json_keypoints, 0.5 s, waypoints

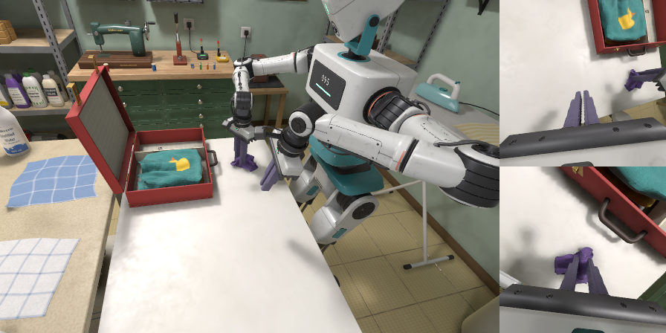R 392 -91 25, 0 0 -100, 45 -89 0, 21. L 396 219 170, 16 -26 -95, -7 -96 26, 7. Base. Camera 618 729 681, -24 -74 -63, -96 26 7
{"right": {"points": [391.8, -91.6, 144.8, 382.8, -72.9, 24.9, 401.0, -109.2, 24.7]}, "left": {"points": [376.6, 251.0, 284.3, 395.2, 206.6, 173.6, 397.0, 232.3, 166.8]}, "base": [0.0, 0.0, 0.000]}

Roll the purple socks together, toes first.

{"right": {"points": [391.5, -90.9, 144.5, 381.8, -70.6, 24.5, 401.7, -110.7, 24.5]}, "left": {"points": [376.7, 250.8, 284.3, 395.2, 205.5, 173.9, 397.1, 232.8, 166.6]}}
